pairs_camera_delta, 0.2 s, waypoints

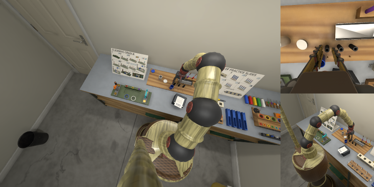R 409 -126 1083, 0 39 92, 96 25 -10, 35. Base. Camera 1016, 0 -39 -92

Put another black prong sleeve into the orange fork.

position x=+0 y=+6 z=+16 rotation rx=+0.1 ry=+0.1 rz=+0.0 grip=-25 | base forward=+0 left=+0 turn_left=+0.0
